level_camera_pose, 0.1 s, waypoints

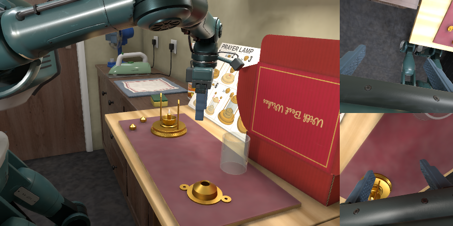R 90 238 701, -1 100 0, -21 0 -98, 85. L -227 84 1092, 0 100 0, 37 0 -93, 110. Base. Camera 363, 1 33 94, 100 -2 0
R523559425499600500479500402085 L443521523500600500537500407110 B500500500

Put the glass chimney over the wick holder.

R534559410499600499514500401085 B499500500
